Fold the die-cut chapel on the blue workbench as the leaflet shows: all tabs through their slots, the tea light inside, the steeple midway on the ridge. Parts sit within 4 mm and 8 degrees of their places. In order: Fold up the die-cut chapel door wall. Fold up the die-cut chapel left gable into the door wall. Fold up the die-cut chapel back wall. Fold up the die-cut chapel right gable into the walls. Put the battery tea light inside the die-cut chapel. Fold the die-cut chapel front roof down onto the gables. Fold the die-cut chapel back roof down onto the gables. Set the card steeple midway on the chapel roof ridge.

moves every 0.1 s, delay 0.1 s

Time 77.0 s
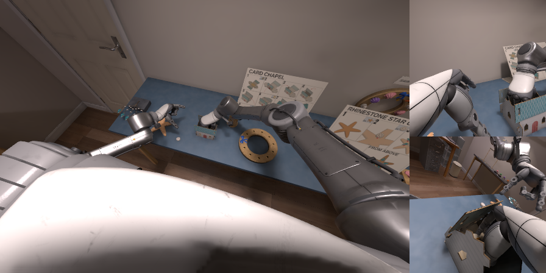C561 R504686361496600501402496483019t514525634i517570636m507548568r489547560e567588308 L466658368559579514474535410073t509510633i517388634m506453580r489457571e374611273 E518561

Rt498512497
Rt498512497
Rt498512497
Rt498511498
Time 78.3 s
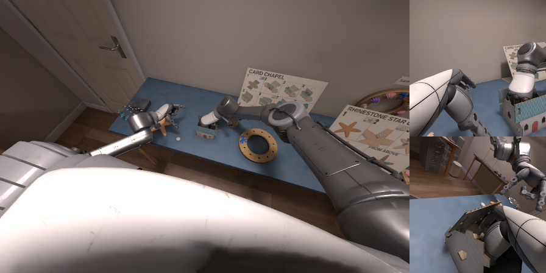C561 R504686361496600501402496483019t514525634i517570636m507548568r489547560e567588308 L466658368559579514474535410073t509510633i517388634m506453580r489457571e374611273 E518561

Rt499512497
Rt499512497
Rt499511497
Rt499511497
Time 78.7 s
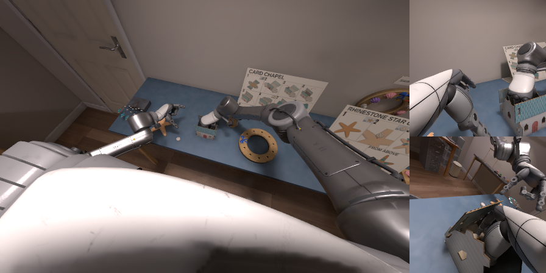C561 R504686361496600501402496483018t514525634i517570636m507548568r489547560e567588308 L466658368559579514474535410073t509510633i517388634m506453580r489457571e374611273 E518561

Rt499511498
Rt499511498i501490497
R500499498t499505499i500495499
R500501498t500500499i500501500
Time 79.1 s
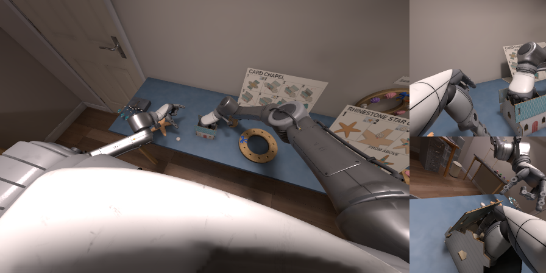C561 R504686361496600501402496483019t514525634i516570635m507548568r489547560e567588308 L466658368559579514474535410073t509510633i517388634m506453580r489457571e374611273 E518561

Rt500499500
hold
R501494499t500499500i500501500 L507502500492500500500
R501488499t500499500i500502500 L517507503478500499500
